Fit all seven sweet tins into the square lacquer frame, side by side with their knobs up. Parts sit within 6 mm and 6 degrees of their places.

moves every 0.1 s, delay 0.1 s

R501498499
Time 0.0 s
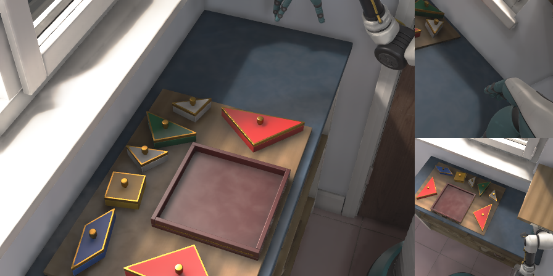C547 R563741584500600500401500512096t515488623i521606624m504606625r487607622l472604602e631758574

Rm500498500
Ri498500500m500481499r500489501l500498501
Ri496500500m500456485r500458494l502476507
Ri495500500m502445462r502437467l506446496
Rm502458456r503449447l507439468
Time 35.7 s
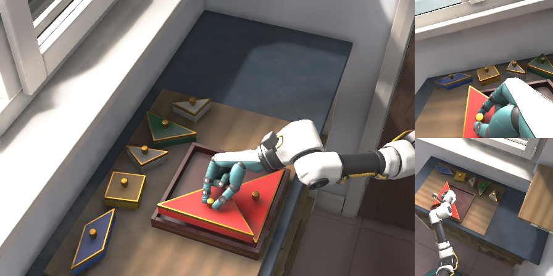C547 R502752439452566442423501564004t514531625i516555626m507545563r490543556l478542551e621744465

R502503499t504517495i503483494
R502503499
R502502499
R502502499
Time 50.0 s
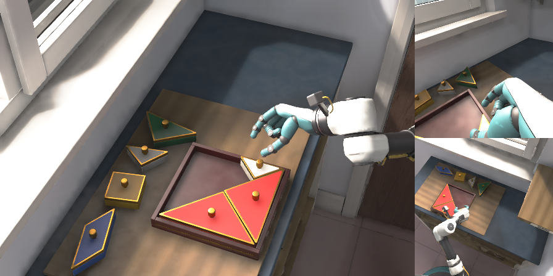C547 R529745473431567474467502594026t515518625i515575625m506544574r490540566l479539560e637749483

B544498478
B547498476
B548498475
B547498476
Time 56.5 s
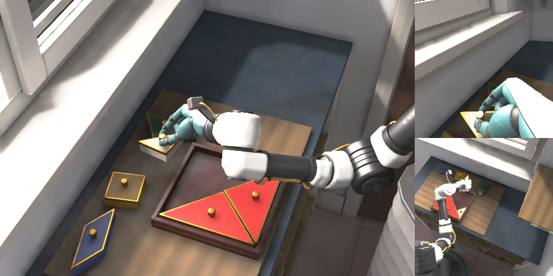C547 R478744476426567494492501600003t515535624i516560625m506545563r490542556l478542551e588747457

R519498489500480500500
R518498489500480500500
R518498489499480500500
R518498489499480500500
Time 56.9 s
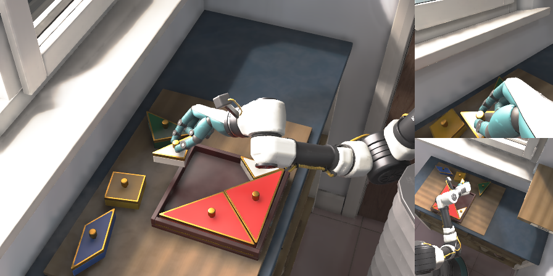C547 R486743470431567473463500593003t515535624i516560625m506545563r490542556l478542551e599750467

R518498489500480500500
R518499488500480500500
R518502488499480500500
R517507489500481500500
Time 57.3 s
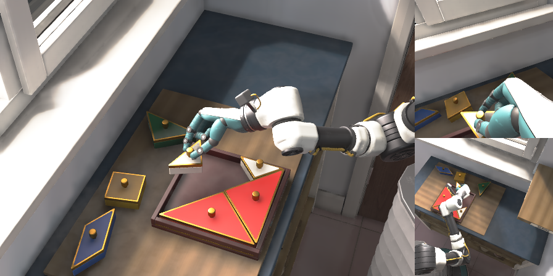C547 R493743465442567454438501579003t515535624i516560625m506545563r490542556l478542551e608748482

R516512490500482500500
R513512491499485500500
R509509493500489500500
R505505496500494500500
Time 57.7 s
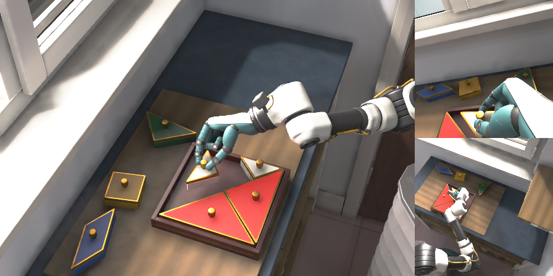C547 R500748460456567440420501561003t515535624i516560625m506545563r490542556l478542551e615741497

hold
R500499499
hold
hold
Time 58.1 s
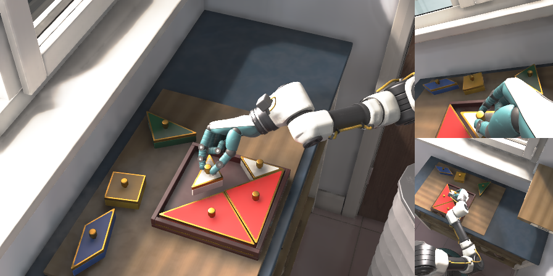C547 R502749460459567438417501556003t515535624i516560625m506545563r490542556l478542551e616739499

hold
hold
R500499498
hold
hold
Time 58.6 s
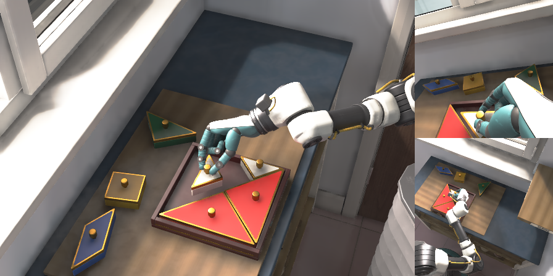C547 R501749459459567438417501556003t515535624i516560625m506545563r490542556l478542551e616740499

R500499499
hold
R500499499500499500500
R500500499
R500502499501499499500
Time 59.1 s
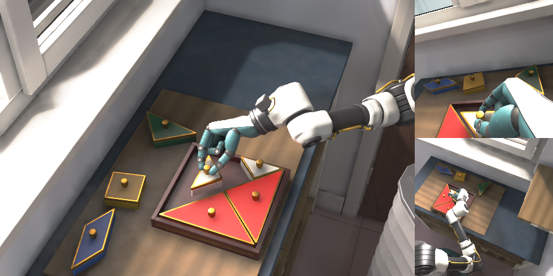C547 R501750459459567438417502556003t515535624i516560625m506545563r490542556l478542551e616740499

R500503499
R500503498
R501503499
R501503499
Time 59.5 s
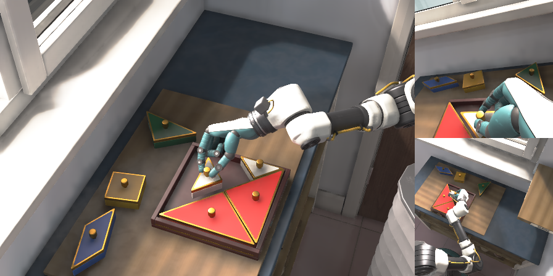C547 R501752459460568438417502555003t515535624i516560625m506545563r490542556l478542551e616740498

R500503499
R500503499
R500503499t503513496r500501500
R501504498
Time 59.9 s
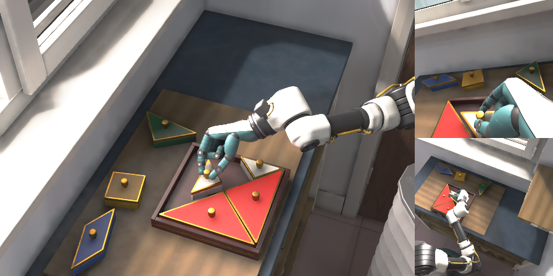C547 R501753459460568438417502555003t515535624i516560625m506545563r490542556l478542551e617741497

R501504498
R501503498
R501503498
R501503498
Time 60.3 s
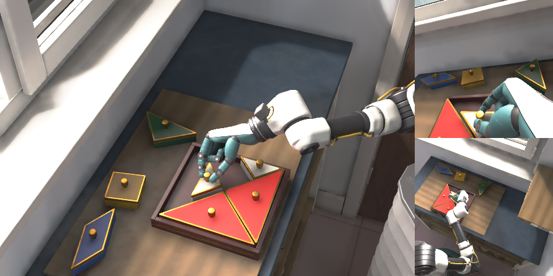C547 R501756459460568438417502555003t516535624i516560625m506545563r490543556l478542551e618742495

R501504498
R501503498
R501503498
R500503498
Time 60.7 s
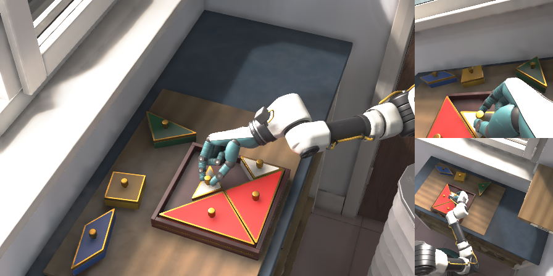C547 R502758458460568438417502555003t516535624i516560625m506545563r490543556l478542551e618743493

R500504498
R500503499
hold
hold
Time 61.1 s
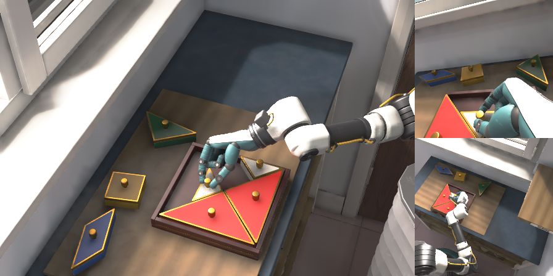C547 R502759458460567438417502555003t516534624i516560625m506545563r490543556l478542551e619744492

R500498499
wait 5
Rt501508498i501492498
R501498499t500502500i500498500
Rt500498500i500501500
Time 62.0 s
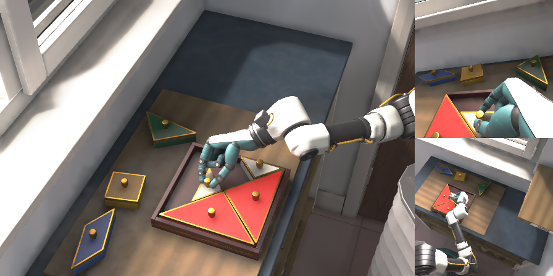C547 R502759458460568438417502555003t516534624i516560625m506545563r490543556l478542551e619744492

R500498498t500497500i500503500
R495495496t501493499i500507499m500500501r500500501l500500501
R488491493500499501500t500484500i499515500m500498504r500500503l500498504
R476485487500498501500t499487500i499512500m500499503r500499504l500499503
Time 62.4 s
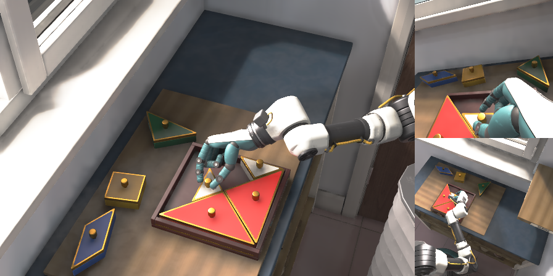C547 R500758457460568438417502555011t516529624i516565625m506545564r490543556l478542551e618744491

R465480481500497500500t499492500m500498508r500498507l500499504
R458481477500496500500m500500506
R457486476501495500500m500500506r499500503l501498504
R456492476501496501500m500501503r500500502
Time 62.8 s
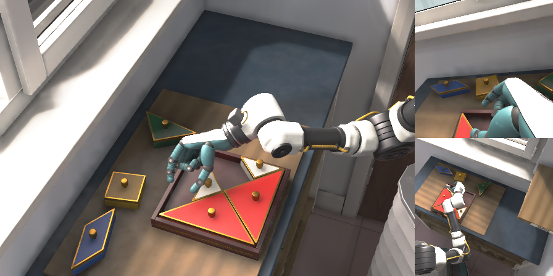C547 R485752450463567436414501551026t515518624i515575625m506543571r490541564l478540556e603747480

R456496475500496501500r500500502l501499503
R457498476500496501500m500500501
R457498477500496501500r500499501
R456500477500496501500
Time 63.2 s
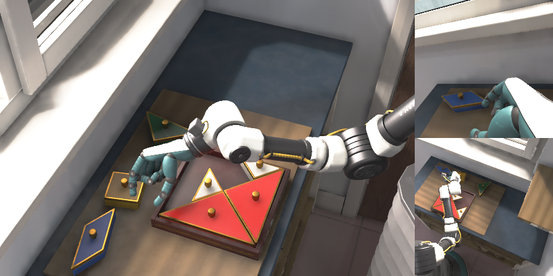C547 R467751440467567434411500545026t515518624i515575625m506544574r490541566l479539559e584745465

R457503477500496500500
R459508477501497501500
R463512480501497501500
R473510485
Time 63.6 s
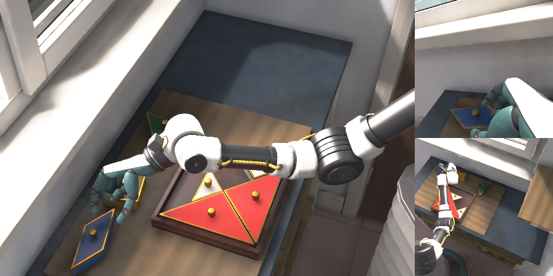C547 R448753430471567432408500539026t515518624i515575625m506543574r490540566l479539559e567735454

R484505492
R494503497500500501500
R499500499
hold
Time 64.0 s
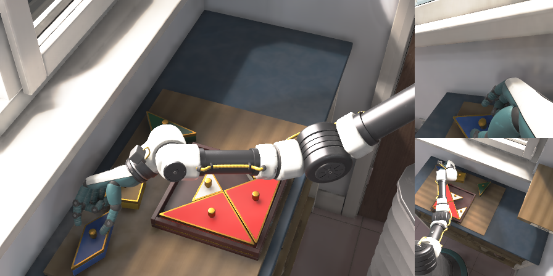C547 R442756427472567431407500537026t515518624i515575625m506543574r490540566l479539559e559727449

hold
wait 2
R502498500
hold
hold
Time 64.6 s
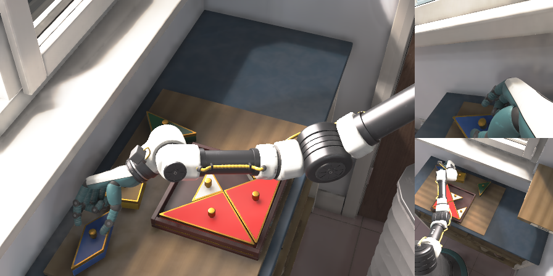C547 R442756427472567431407499538026t515518624i515575625m506543574r490540566l479539559e560727449

hold
R502502499500500499500t500505500i500495500
R502506499
R502509499t500505500i500495500
R501509499t500504500i500495500
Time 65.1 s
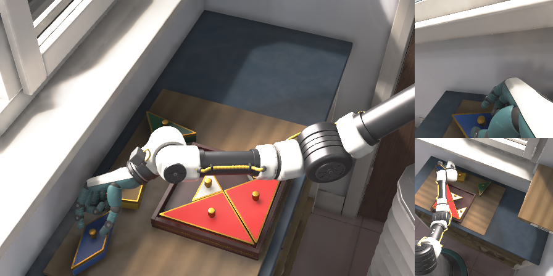C547 R442758427472567431407500538020t515522624i515572625m506543574r490540566l479539559e560727449

R502507499t500504500i500495500
R501502499t500504500i500495500
Rt500504500i500495500
Rt500504500i500495500
